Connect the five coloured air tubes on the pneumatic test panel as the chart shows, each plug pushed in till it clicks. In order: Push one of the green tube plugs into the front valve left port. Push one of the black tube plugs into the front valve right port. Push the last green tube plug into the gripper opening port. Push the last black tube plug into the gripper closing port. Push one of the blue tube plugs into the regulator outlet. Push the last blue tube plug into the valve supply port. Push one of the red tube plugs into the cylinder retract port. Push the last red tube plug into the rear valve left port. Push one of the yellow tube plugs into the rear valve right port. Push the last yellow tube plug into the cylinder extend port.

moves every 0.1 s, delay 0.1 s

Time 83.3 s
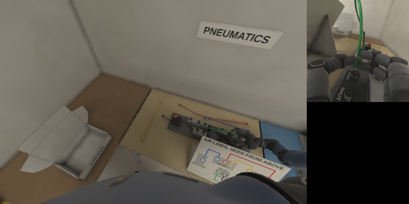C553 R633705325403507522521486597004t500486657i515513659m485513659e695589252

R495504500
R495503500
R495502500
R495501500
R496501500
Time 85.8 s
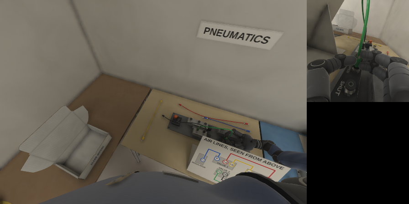C553 R633711327403507522521485597004t500486657i515513660m485513660e694595254

R498503499
R498500499
R498498499
R498497499
hold
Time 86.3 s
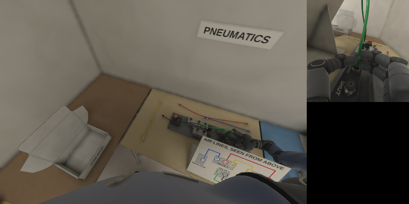C553 R632711326403507522521486597004t500486657i515513660m485513660e693594253

hold
Rt500512493i500489494m500489494
Rt500500498i500501498m500501498
Rt500487501i500513500m500512500
Rt500481503i500517500m500517500
Rt500481504i500516501m500517501
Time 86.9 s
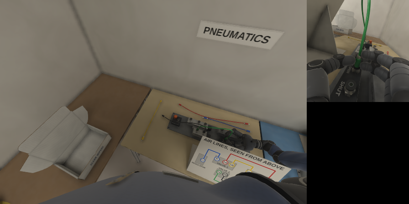C553 R632711326403507522521486597018t500479658i515520659m485519659e693594253

Rt500491502i500509501m500510501
Ri500503500m500504500
Rt500501499
Rt500501498
hold
R505495500500499499500
R517491501499497497500e501495505
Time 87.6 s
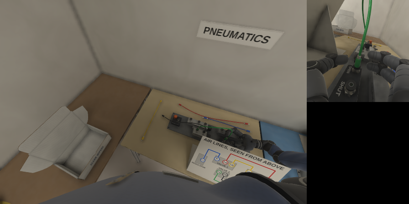C553 R632711326403507522521486597042t500467659i515531660m485532660e693594253

R520488504499496495500
R512490507499496495500
R505492507499496496500
R502492506499496496500
R502492506500496495500
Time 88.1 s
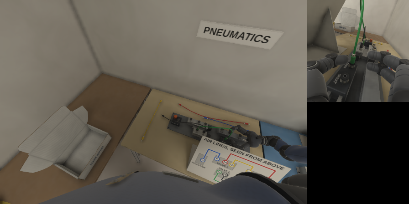C553 R639707328402514516514486598042t500467658i515531660m485532660e695584258

R502492506500496495500e502485509
R503492505499496495500
R503492505499496495500
R502492507499496495500
R502492507499496495500
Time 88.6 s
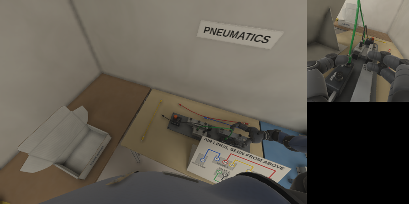C553 R641704331403521510507486599042t500467658i515531660m485532660e696576262

R500493507500496495500e499489512
R497493507500496494500e499488511
R496493507500496494500
R496492507500495494500
R497493507499495494500
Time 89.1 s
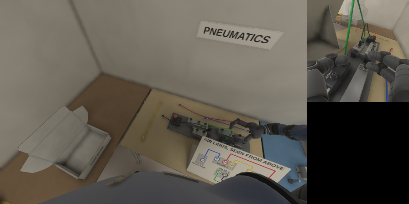C553 R641702335405530503499486599042t500467658i515531660m485532660e696567268

R497493508499495495500
R497494508500496495500e497494514
R496493509500495494500e496492514
R490491512500493490500e496488520
R482489519501490487500e492483529
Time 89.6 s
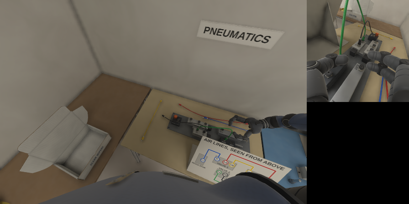C553 R640699339408538496491487599042t500467658i515531660m485532660e695561273

R476489522501487484500e489483535
R467490525503485481500e487483538
R458490525504484479500e487487536
R451492524507483479500e487494534
R448495521509483479500e488502531
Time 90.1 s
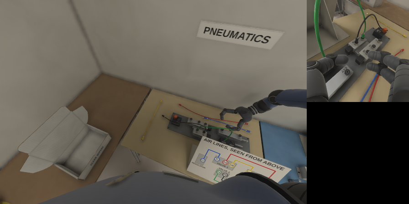C553 R625695351428566479463490592042t500467658i515531660m485532660e690552289

R446497520510484480500e486508531
R444500519511484481500e484515533
R444501518512484482500e480512539
R444502517513483483500e474504544
R444501517514483485500e468495552
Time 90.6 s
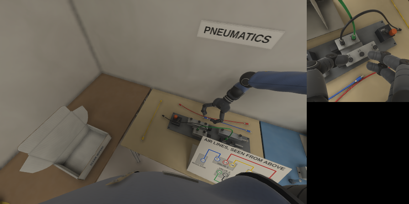C553 R601696360458588477437490577042t500467658i515531660m485532660e683556302

R445504516515482486500
R449504516515481488500
R453507513514479489500
R457506513513478490500e459498545
R460507513512477492500e459498541
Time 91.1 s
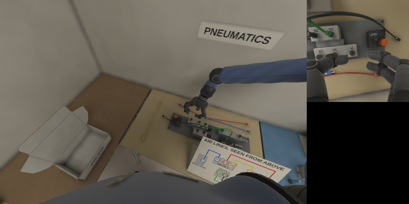C553 R574700370488599493411492544042t500467658i515531660m485532660e661555333

R462507513511476493500
R463507512508476494500
R463508511505475495500
R463507512501474496500
R462508512497474497500e459515526
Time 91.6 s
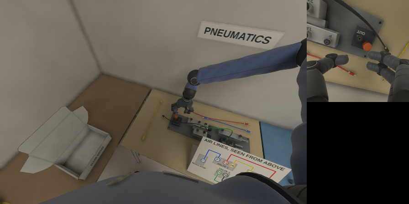C553 R557704376498600503400498505042t500467658i515531660m485532660e643556347

R461508511493475497500e455517526
R461509509490475497500
R459508510489475496500
R459511508489476495500
R460514506490477495500
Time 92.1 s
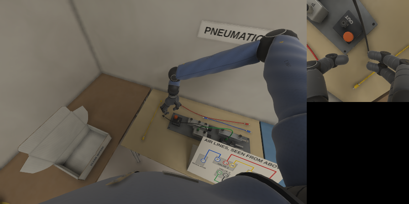C553 R535710383506599489410500456042t500467658i515531660m485532660e610561365

R466520502493480495500e433513519
R475523498495484496500
R487515497498490497500
R496505498
R500499500501500500500
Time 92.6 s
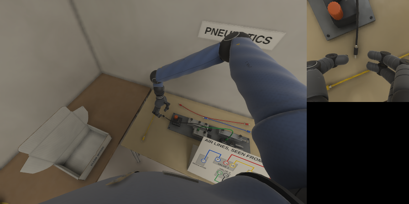C553 R524719383517597481426500432042t500467658i515531660m485532660e589566370

R500499499
hold
hold
R499499499
hold
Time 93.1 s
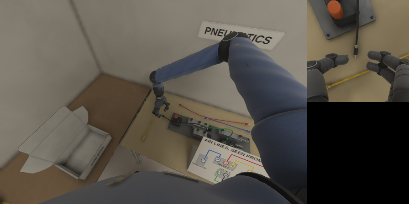C553 R524719383517597482426500433042t500467658i515531660m485532660e588566370

hold
R501500499t500501500i500499500m500499500
R505509496500501500500t500506500i500495500m500495500
R509517493500503500500
R510520493i500495500m500495500
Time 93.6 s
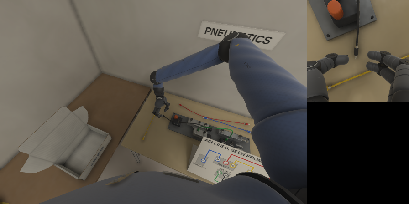C553 R525722382517597481425500433036t500470658i515529660m485529660e590569370

R507517494t500502500i500496500m500495500
R504515495t500502500i500497500
R502512496501500500500t500499500i500500501m500500501
R500507497t500502499i500497499m500497499
Rt500502500i500499500m500499500
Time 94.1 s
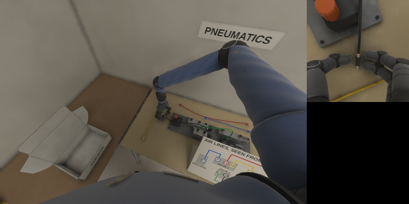C553 R528730380516597481424500435029t500473659i515525660m485524660e591575368

Rt500503499i500497499m500497500
Rt500501500i500501500m500501501
Rt500503500i500496500m500497501
Rt500504501i500496501m500496501
hold
Rt500504500i500495500m500496500
